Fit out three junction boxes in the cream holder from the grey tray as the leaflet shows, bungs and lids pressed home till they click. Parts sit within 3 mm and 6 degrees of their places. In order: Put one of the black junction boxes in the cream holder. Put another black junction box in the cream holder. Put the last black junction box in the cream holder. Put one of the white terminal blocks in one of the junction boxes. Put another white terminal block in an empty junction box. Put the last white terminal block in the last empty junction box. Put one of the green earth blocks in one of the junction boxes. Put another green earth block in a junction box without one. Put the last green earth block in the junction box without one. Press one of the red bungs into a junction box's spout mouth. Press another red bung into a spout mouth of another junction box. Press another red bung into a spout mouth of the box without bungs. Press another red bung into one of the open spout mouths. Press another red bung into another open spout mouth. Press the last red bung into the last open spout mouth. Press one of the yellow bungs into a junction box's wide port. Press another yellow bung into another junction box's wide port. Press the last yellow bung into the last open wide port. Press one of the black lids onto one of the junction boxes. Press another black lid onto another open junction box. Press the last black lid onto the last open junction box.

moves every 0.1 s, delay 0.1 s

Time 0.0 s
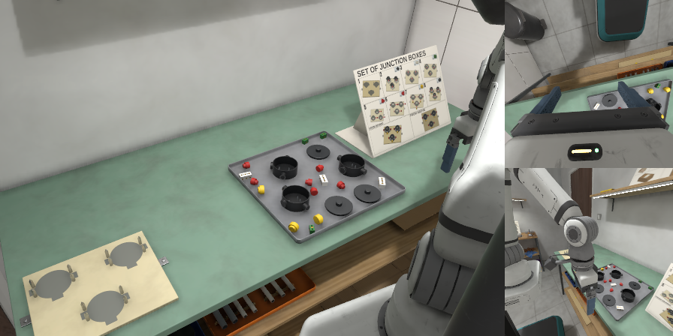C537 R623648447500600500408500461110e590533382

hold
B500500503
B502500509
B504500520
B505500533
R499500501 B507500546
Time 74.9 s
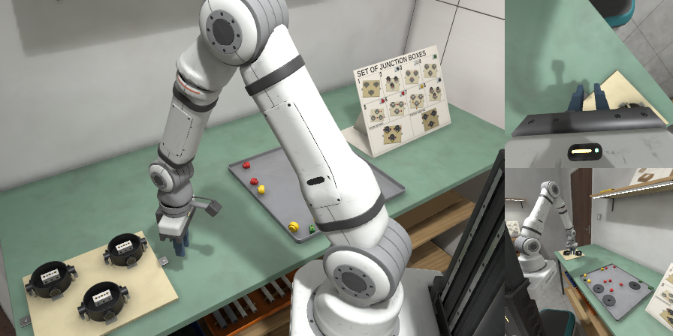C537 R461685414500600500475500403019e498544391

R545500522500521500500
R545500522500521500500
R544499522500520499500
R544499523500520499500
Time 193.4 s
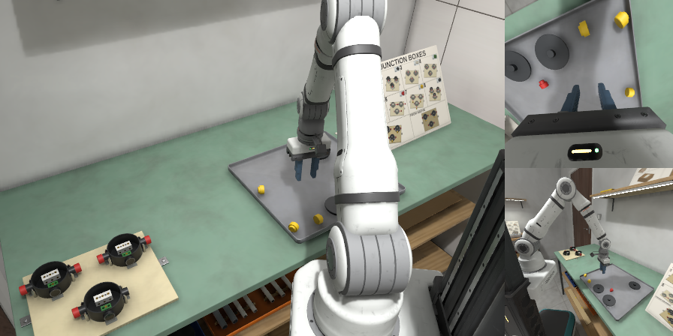C537 R540685484500600500406500466035e543554427

R551506525501487500500
R547513522501487499500
R535521517500489499500
R521525510500491499500
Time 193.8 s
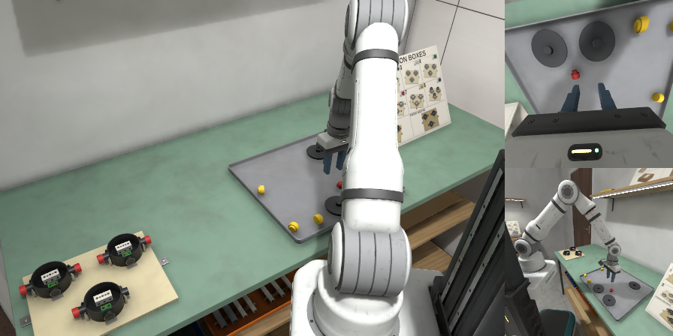C537 R560689493500600500414500450035e554561434

R509518504
R502507501501498500500
hold
hold
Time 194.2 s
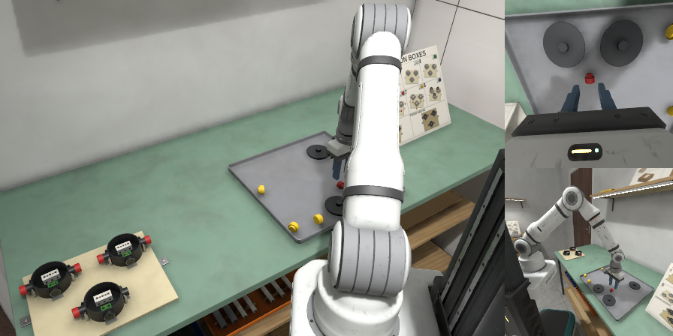C537 R564695495500600500417500444035e555565436

hold
R500500500
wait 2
R499507500
R499513499
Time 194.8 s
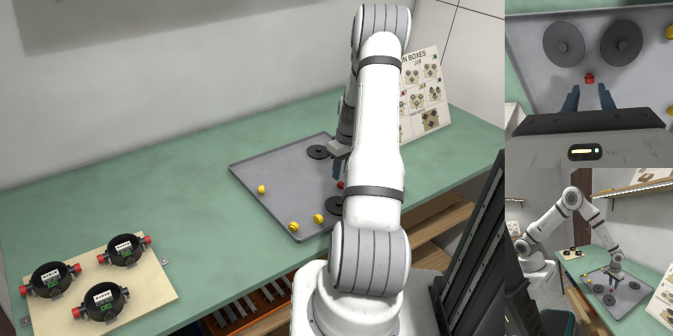C537 R564695495500600501417500444035e555565437

R499518499
R499517500
R499516499
R500512500
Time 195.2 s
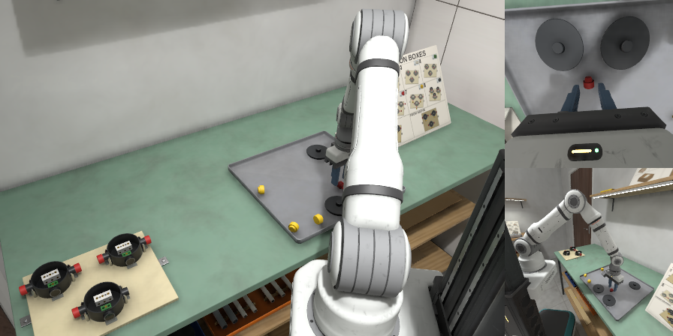C537 R563702495500600500417500444035e556569440

R500507500
R500502500
hold
R500499500500500500465
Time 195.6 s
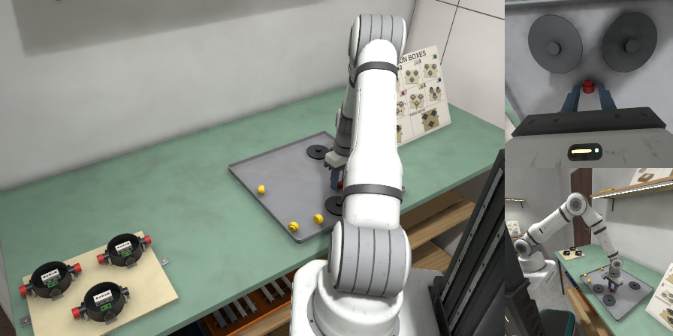C537 R563704495500600500417500444035e556570440

hold
hold
hold
hold
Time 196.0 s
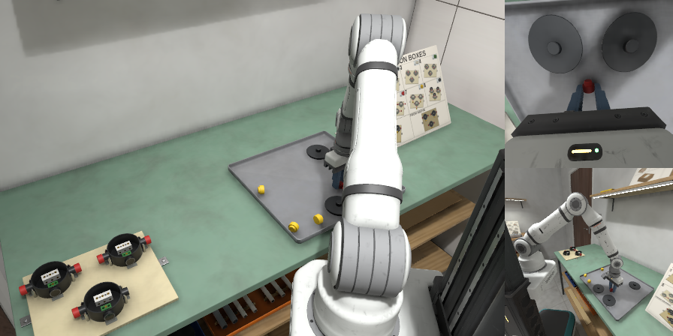C537 R563704495500600500417500444020e556570440

hold
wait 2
R500489500
R499477499
R495465496500504500500
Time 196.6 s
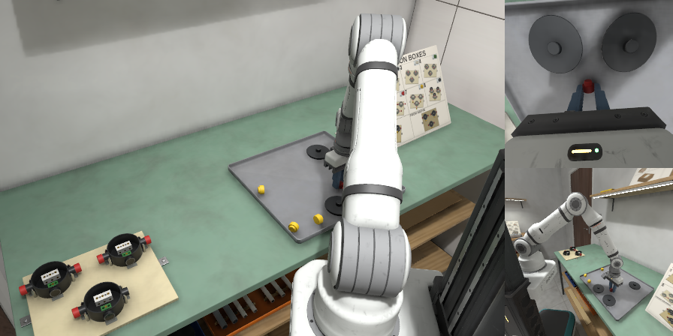C537 R563701495500600501417500444020e555568438

R489461491500508500500
R476466483500512500500
R464475474499514500500
R455487468499515500500
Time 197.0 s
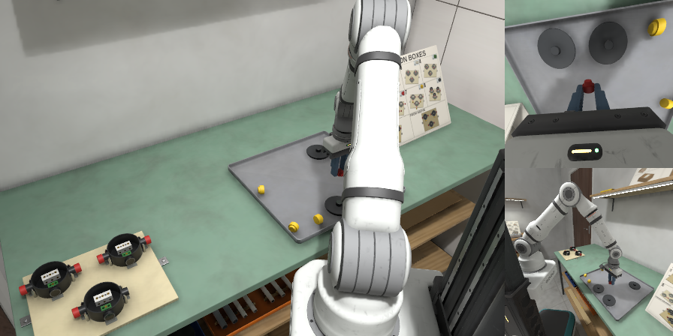C537 R557688490500600501411500455020e550556429

R453494467500515500500
R453499466500515500500
R453500466500515501500
R453500466499515501500
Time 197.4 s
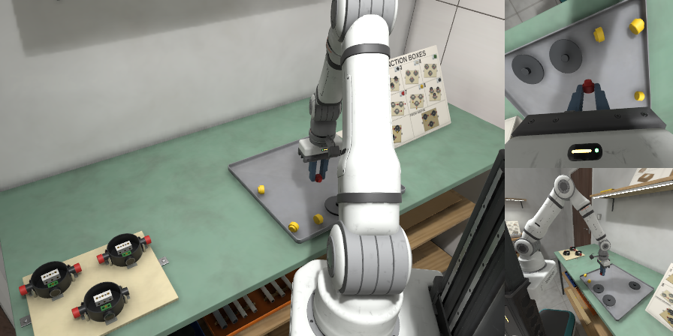C537 R538685476501600501403501475020e539550422

R453500466499515501500
R453500465500515500500
R452500466500515500500
R452500465500515501500
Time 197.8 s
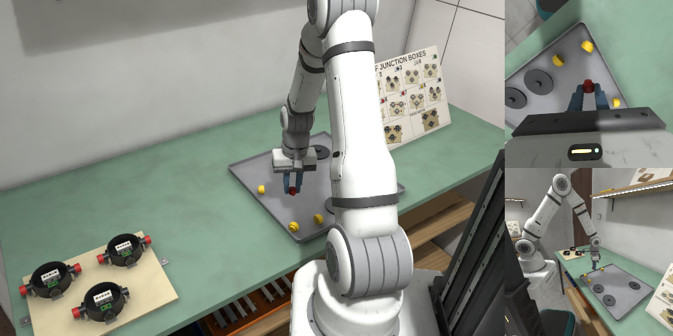C537 R519685462501600501400501496020e528546416

R453500466500516501500
R453500466499516501500
R452500466499515501500
R452500466500515501500
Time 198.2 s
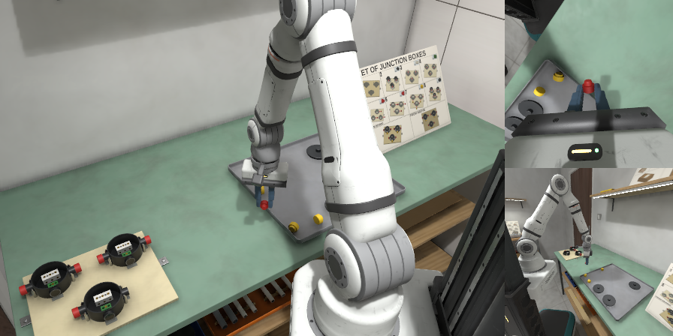C537 R500685448501600500402501518020e517544409

R453500466500515501500
R453500466500515501500
R452500466499516501500
R452500465499516501500
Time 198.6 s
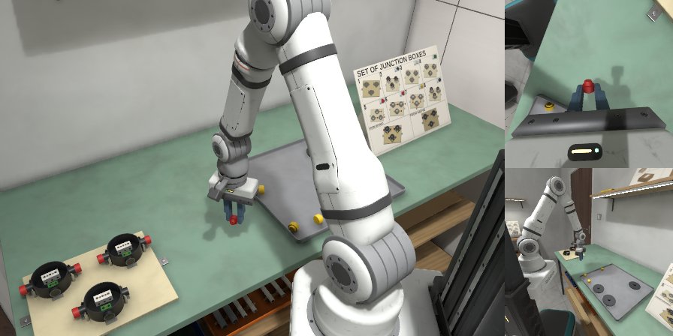C537 R482685434501600501408500538020e506544401

R452499466500515501500
R452499466500515501500
R452500466499515501500
R452500466499516501500
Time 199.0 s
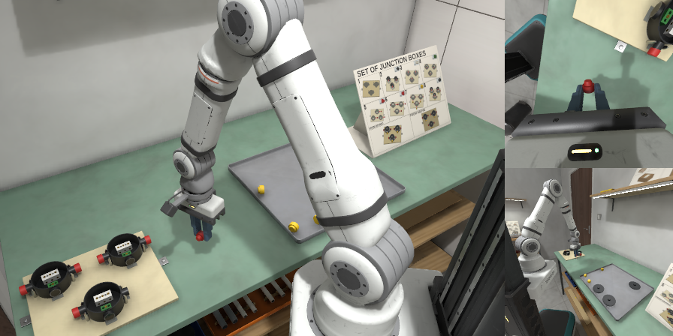C537 R463685419501600501418500557020e496545392

R452500466499516500500
R452501466500515500500
R454504467500514501500
R460511471500514501500
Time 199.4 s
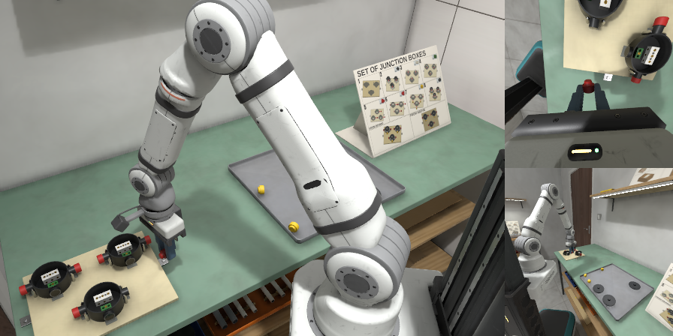C537 R444686405501600501432500573020e486548384

R467518476499513501500
R480524486499510501500
R492527495500507501500
R499526500
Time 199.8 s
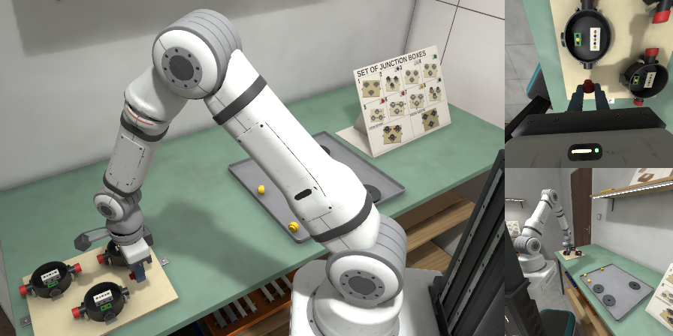C537 R433693397501600500445500583020e477556382

R500522501500501500500
R500513501
hold
R501500500
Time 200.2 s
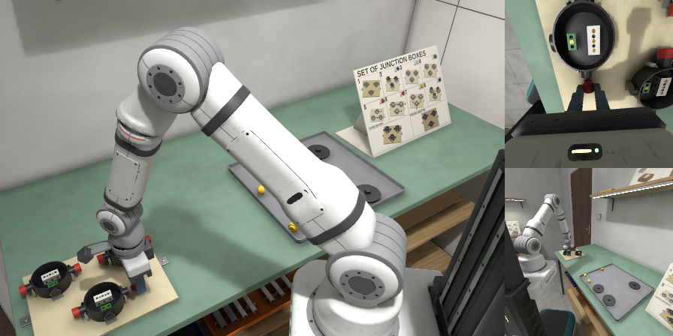C537 R432701398500600500447500585020e473560384

hold
hold
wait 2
R499500499500501500500
R498500497500503500500
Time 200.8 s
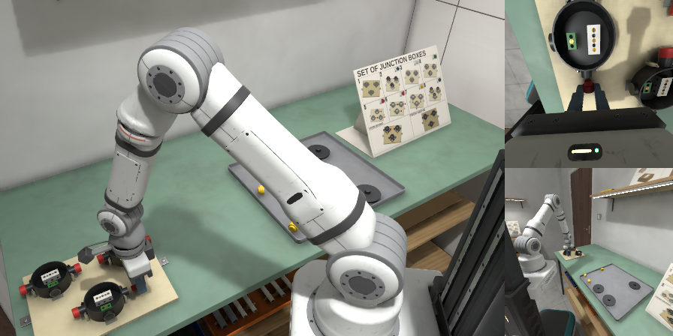C537 R432701397500600500447500585020e473560384

R497500496500504500500
R496499496
R495499497
R495500497
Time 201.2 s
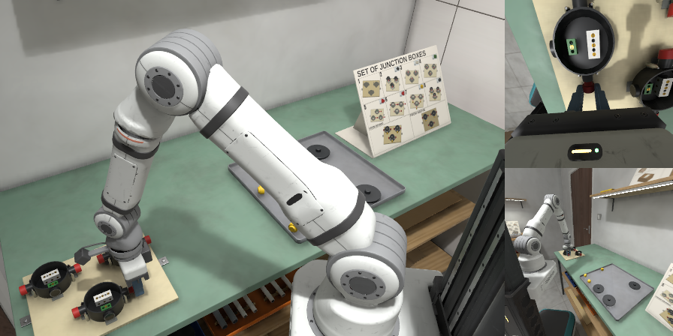C537 R431701396500600500450500587020e472560382

R495500497
R495500497
R494500496
R493500496
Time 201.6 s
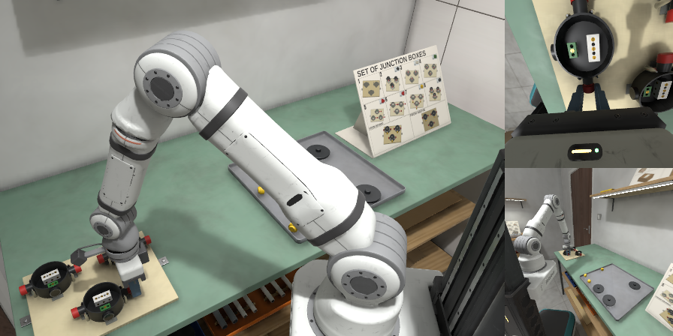C537 R430701395501600500450500587020e472560382

hold
R498501499
R500501500
hold
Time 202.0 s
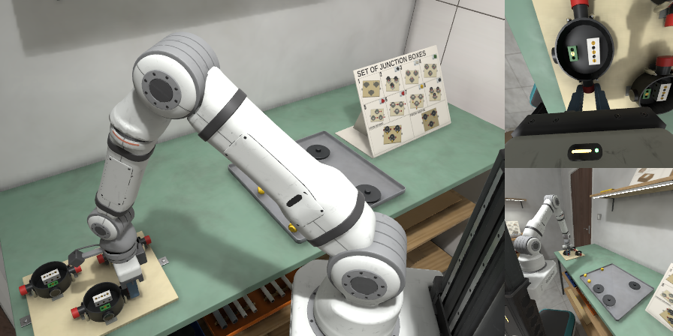C537 R429701395500600500450500587020e472561382

hold
R500500500500500500510
R500500500500500500508
hold
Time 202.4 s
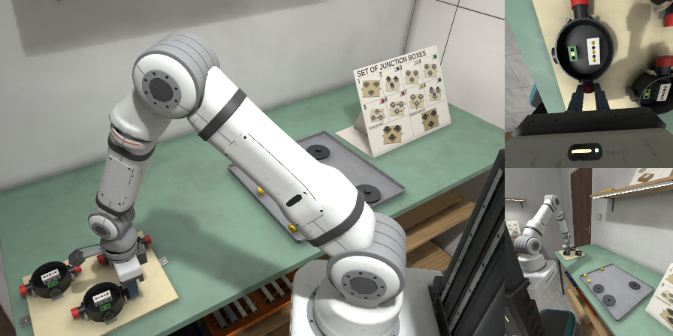C537 R429701395500600500450500587029e472561382

hold
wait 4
R500489500
R501477501
R508467504500498500500
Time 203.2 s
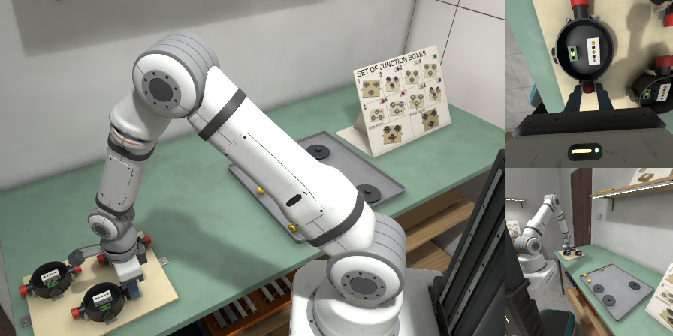C537 R429698395500600500450500587028e474558381

R518467509500496500508
R531474517500495500500
R543483524500494500500
R549492527500493499500
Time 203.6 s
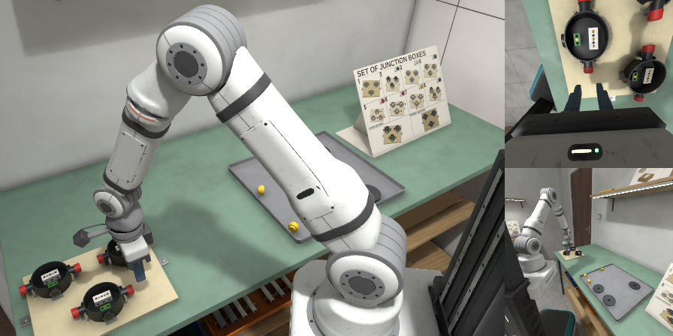C537 R438687400500600500445500584035e486548383

R550497528500493499500
R551500528500493499500
R551500529500493500500
R551500528500493500500
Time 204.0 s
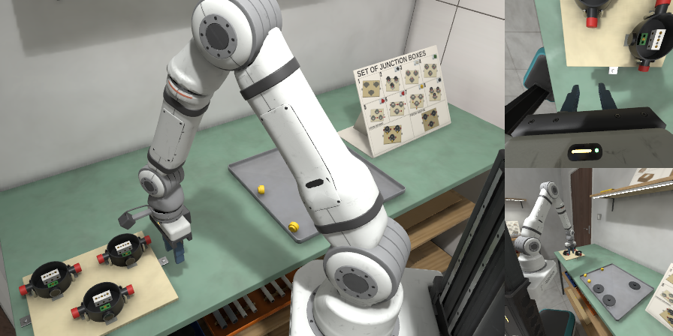C537 R458685411500600500437500578036e496544390

R551500528501493500500
R551500528501493499500
R551500528500493499500
R550500529500493499500
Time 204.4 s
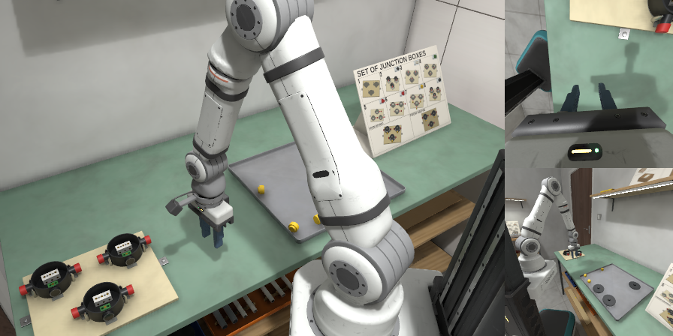C537 R479685422500600500430500571036e507541397

R551500529500493499500
R551500529501493499500
R552500528501493500500
R551501528501493499500
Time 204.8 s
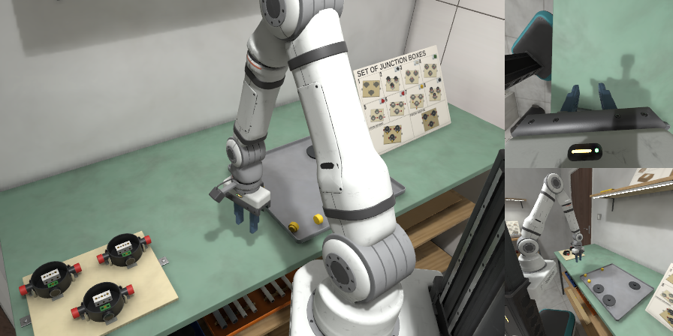C537 R499685434500600500423500564036e519541404

R550502528500493499500
R548507527500493499500
R544513525500493499500
R533521519501494499500
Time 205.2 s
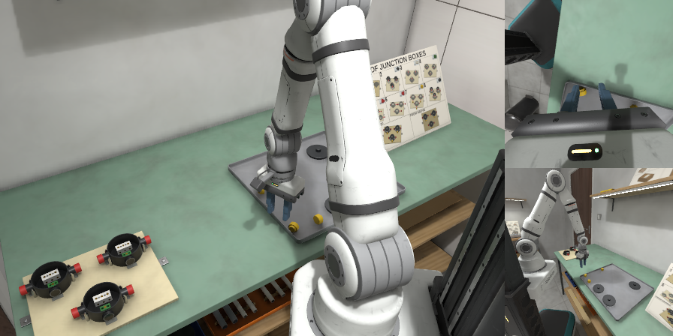C537 R519687445500600500417500556036e530543412

R519525512501495499500
R508518505
R502507502500499500500
hold
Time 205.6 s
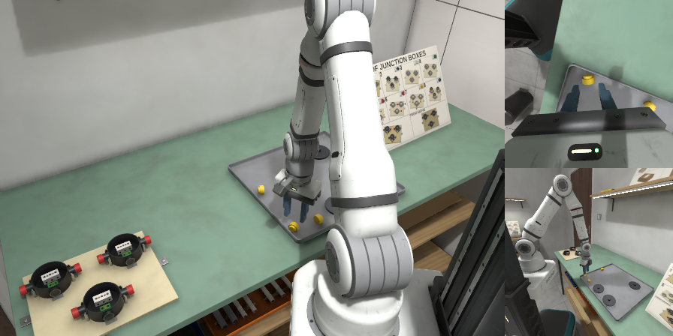C537 R526695449500600500414500551036e532548419

R500500500
hold
hold
hold
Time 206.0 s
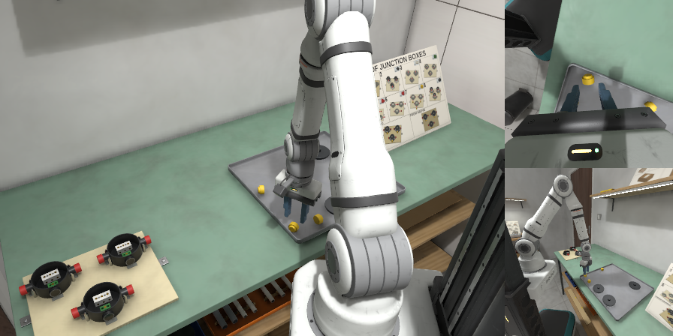C537 R526695449500600500414500551036e532548419

R500510501
R501519501
R501523501
R501519501
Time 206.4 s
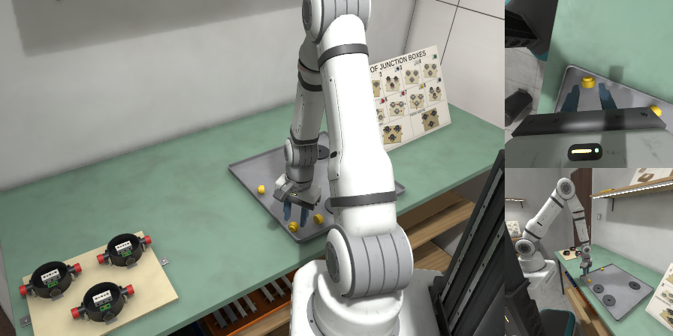C537 R526701449500600500414500551036e531552425

R500511500
hold
hold
R500499499500500500464
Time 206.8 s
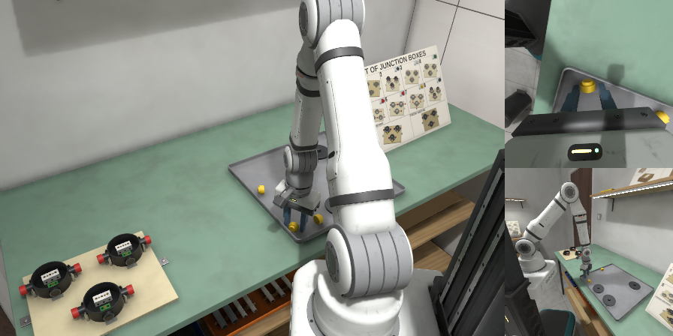C537 R526703449500600500414500551036e531555427

R500500500
R500500500
hold
hold
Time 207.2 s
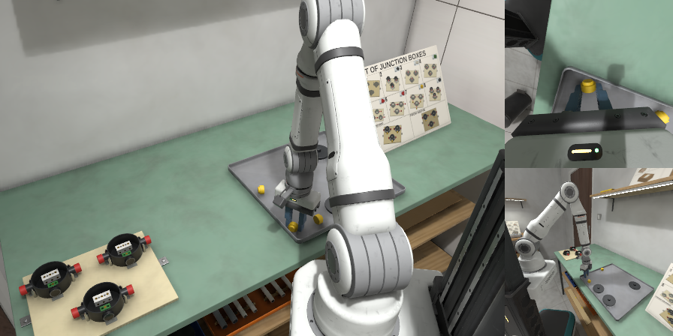C537 R526703449500600500414500551025e531555427

hold
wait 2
R500488500
R500477500500499500500
R498470499500494500500
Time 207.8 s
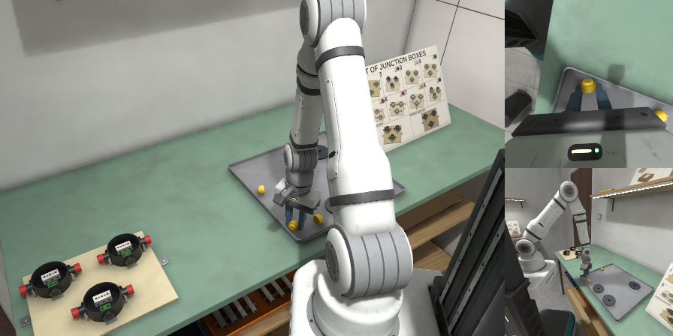C537 R526699450500600500414500551025e531551423

R496472497500488500500
R490475496500483500500
R485479493500481500500
R480485491500480500500
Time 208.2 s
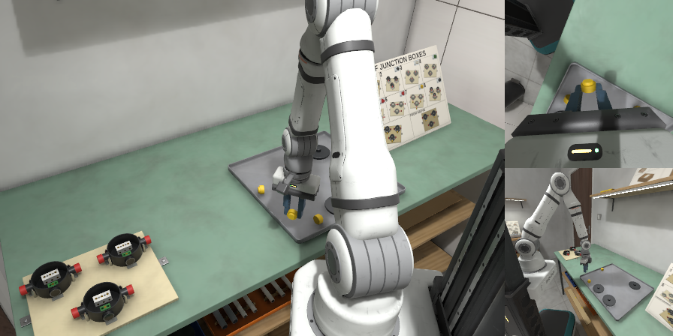C537 R522689448500600501405500532025e531544414

R478489490500479500500
R476493490500479500500
R476495489500480500500
R475498489499480500500
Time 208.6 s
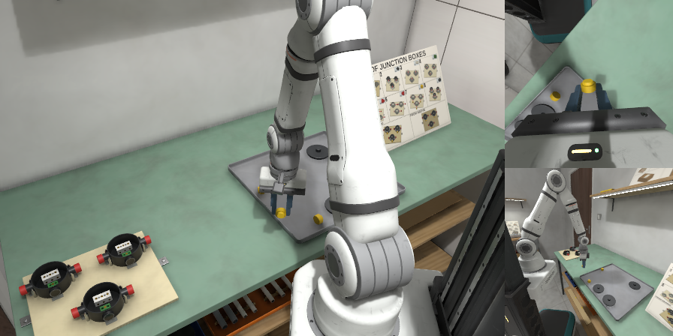C537 R513685443500600501400500503025e526542408

R475499489499480500500
R475499489500479500500
R475499488500480500500
R475500488500480500500
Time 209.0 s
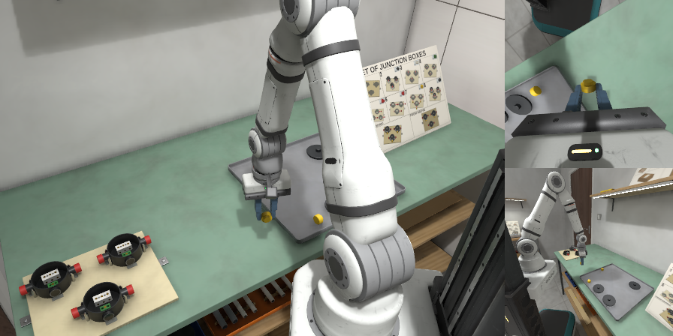C537 R503685439500600500403501474025e520541405

R475500489500480500500
R475500489500479501500
R476500489500479501500
R476500489500480500500
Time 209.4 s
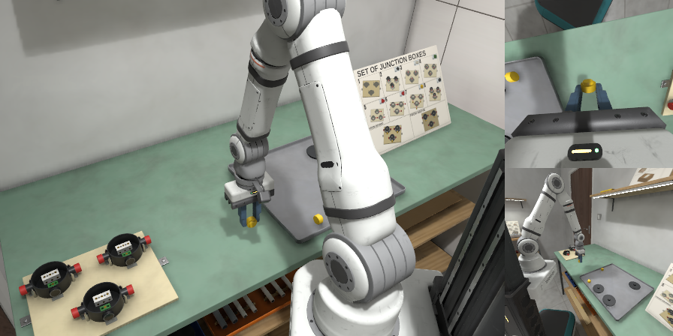C537 R493685434500600501415500448025e514542402

R475500489500480500500
R475500489499480500500
R475500489499480500500
R475500489500480500500
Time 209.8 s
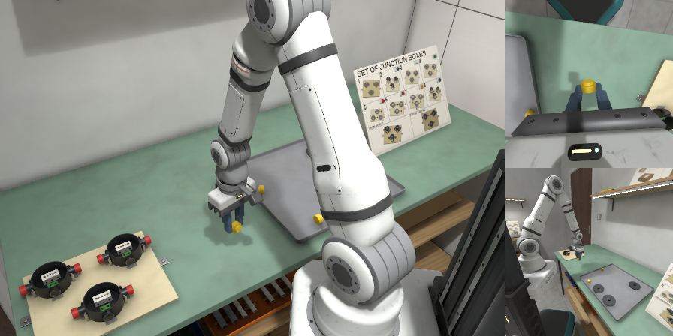C537 R483685430500600500433500426025e509542400

R475500488500479501500
R475499488500479501500
R476499489500480500500
R475500489500480500500
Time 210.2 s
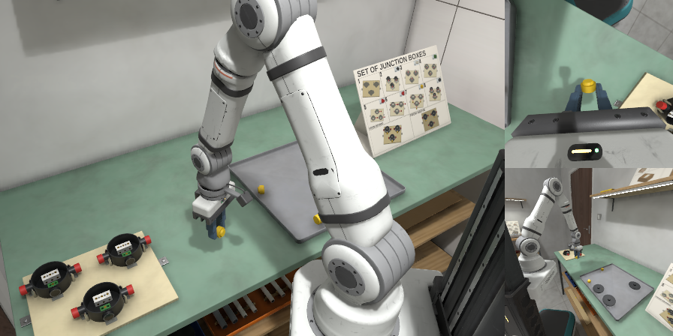C537 R473685425500600500457500410025e503543396

R475500489500480500500
R475500489500480500500
R476500488500480500500
R475500489500479500500
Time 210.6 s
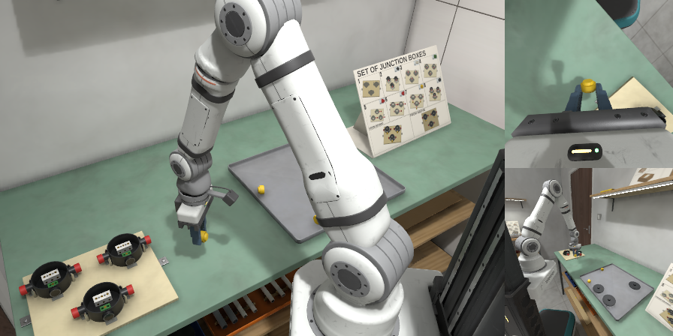C537 R463685420500600501484501401025e498545394

R475500489500479500500
R476500489499480500500
R476500488499480501500
R475499489500480501500
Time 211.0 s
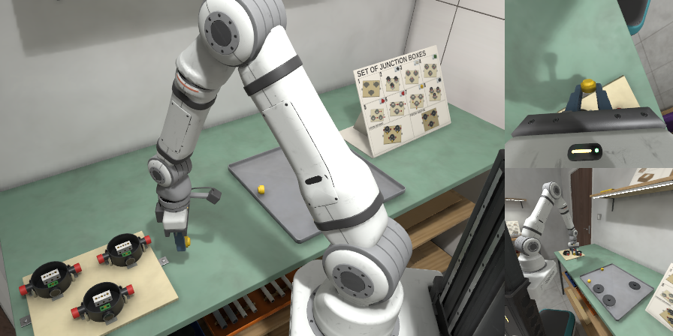C537 R453685416500600500514500401025e493546391

R476499489500480500500
R475500489500480500500
R475500489500479500500
R476500489500479500500
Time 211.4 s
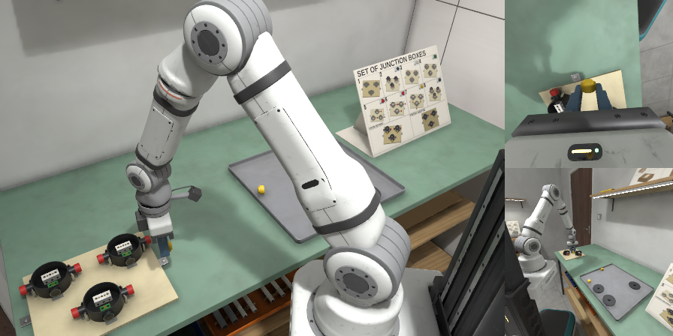C537 R443685411500600500541500409025e488548388

R476499488500480500500
R475500488500480501500
R475500489500480501500
R475500489500480500500
